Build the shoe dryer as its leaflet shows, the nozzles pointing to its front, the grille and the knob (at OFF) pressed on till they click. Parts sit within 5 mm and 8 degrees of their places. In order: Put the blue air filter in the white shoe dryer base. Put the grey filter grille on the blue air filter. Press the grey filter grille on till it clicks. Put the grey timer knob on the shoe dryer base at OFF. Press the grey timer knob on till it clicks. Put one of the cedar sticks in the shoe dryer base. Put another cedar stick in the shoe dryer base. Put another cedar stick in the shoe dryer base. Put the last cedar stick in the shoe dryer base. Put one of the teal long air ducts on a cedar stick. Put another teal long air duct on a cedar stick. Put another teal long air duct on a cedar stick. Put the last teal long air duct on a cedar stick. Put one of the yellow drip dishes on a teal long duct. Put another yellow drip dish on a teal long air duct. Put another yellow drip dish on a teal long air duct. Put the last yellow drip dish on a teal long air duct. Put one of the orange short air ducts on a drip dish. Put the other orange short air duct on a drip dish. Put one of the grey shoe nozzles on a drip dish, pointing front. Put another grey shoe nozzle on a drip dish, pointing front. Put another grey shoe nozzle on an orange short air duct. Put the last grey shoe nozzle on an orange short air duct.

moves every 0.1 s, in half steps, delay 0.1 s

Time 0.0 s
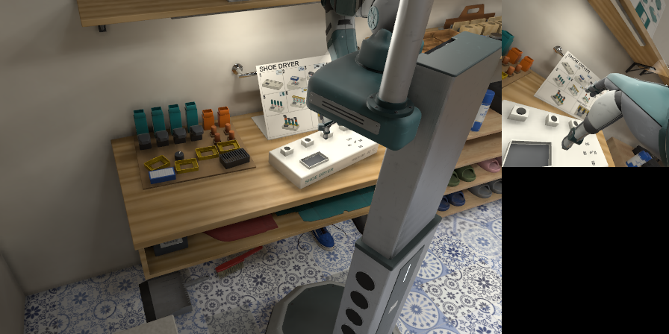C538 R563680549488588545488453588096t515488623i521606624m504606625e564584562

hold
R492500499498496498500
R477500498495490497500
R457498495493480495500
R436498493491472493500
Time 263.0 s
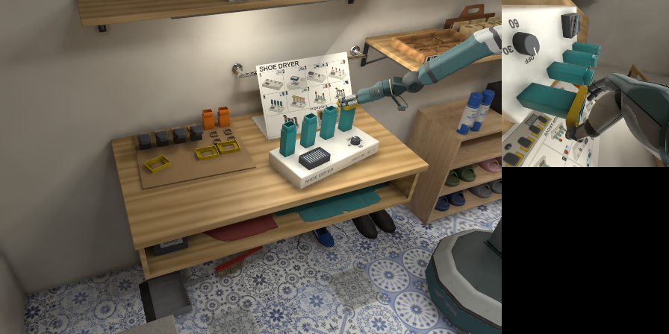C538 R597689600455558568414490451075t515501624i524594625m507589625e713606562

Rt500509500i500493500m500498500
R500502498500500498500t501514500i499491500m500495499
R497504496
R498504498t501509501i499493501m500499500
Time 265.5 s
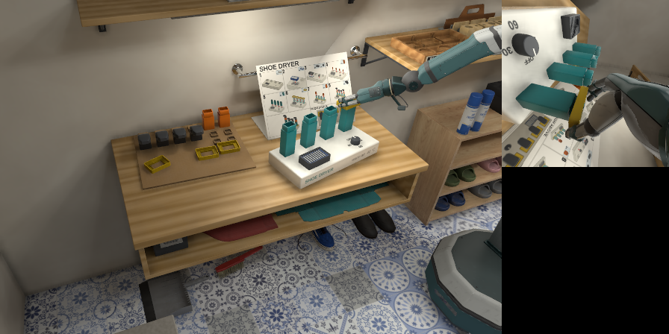C538 R597689600455558568414491450073t516502625i524593625m506587625e713606562

R500502500502498502500t500508500i500493500m499500500
R500502500503498506500t501505501i500494501m500502501
R502502500503498508500t501504501m500503501
R504502499505498507500t501503500i499495501
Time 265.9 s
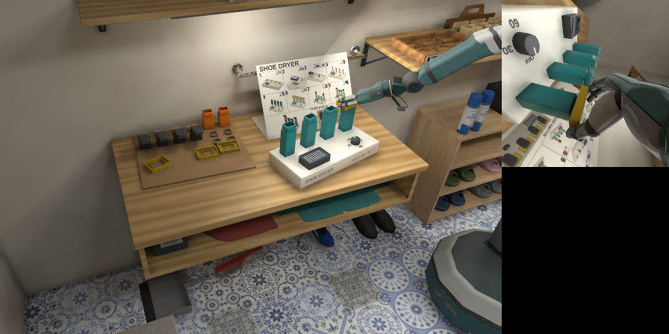C538 R597689600454556568414490450072t515503624i524594625m506586625e713607562

R502504500505498505500
R500502500503500506500t500508500i499493500m500499499
R502502500t500510500i499492500m500498499
R502500500t500508501i500494501m500499500
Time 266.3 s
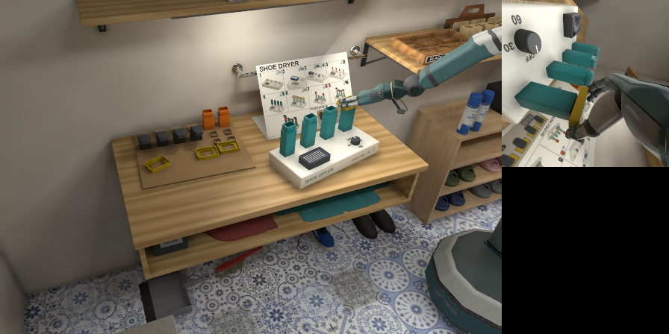C538 R597690600450552570415488449073t516502624i524593625m506587625e713607562

Rt501506501i500495501m500501501
Rt501504501
Rt501502500i499495500m500502500
R502500500502500502500t501505500i499493500m500500499
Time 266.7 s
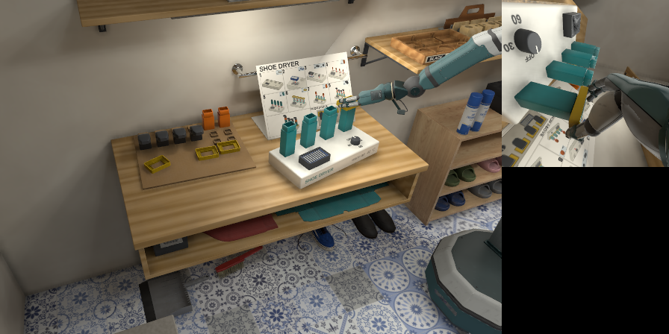C538 R597690600450552570415488449074t516502625i524594625m506587626e713607562

R502502500503500504500t500511500i499492500m500498499
Rm500497500
Rt500509501i499494501m500499501
Rt501506500i499494501m500501500
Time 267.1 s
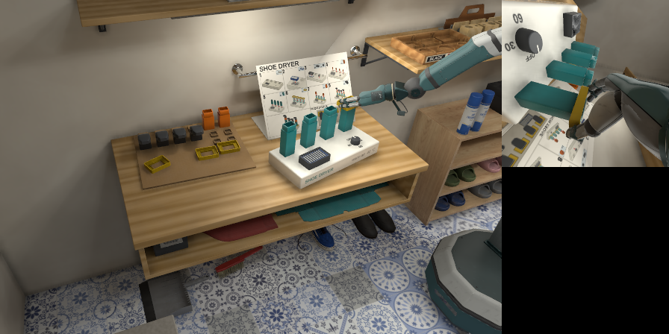C538 R598690600449550570415487448072t515503624i524594625m506586625e713607562

Rt501504500i500495501m500502500
Rt501502500m500502500
R502500498498500500500i500496500m500502500
R502502498
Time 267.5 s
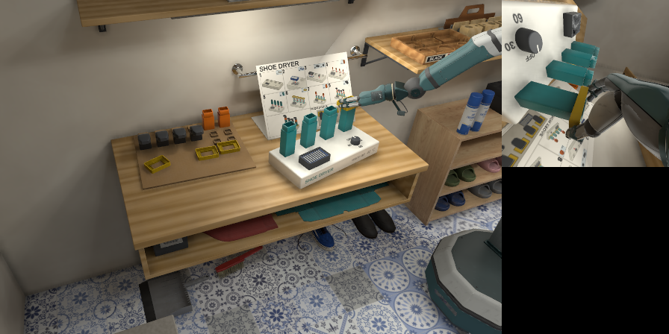C538 R598690600449550570415487449074t516502624i524594625m506588625e713607562

R500504500t500503500
R498504502m500501500
hold
R500502498t500503501
